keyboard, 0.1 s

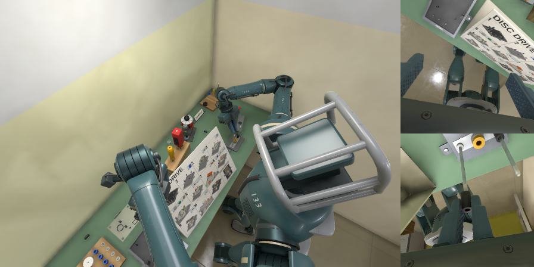R 167 800 623, 35 87 -35, 70 0 71, 12. L -124 526 170, 0 100 0, 23 0 97, 110. Base. Camera 958, -1 80 60, 100 1 0

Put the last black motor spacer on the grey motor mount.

R> d2 f2 s1 x12
